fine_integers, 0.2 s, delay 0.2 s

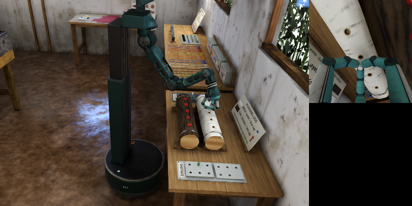R 562 -159 161, 0 0 -100, -73 69 0, 7, tips 0 -12 135, 10 6 135, -10 6 135. Base. Camera 475 -1667 1063, -16 84 -51, 98 22 5
56206,-15913,16068,-12397,28852,-12,718,0,-1207,13514,1011,584,13548,-1032,596,13549,0,0,0

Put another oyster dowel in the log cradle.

56111,-15841,14924,-12394,28855,-5,0,0,-743,13233,302,136,13062,-317,145,13062,0,0,4
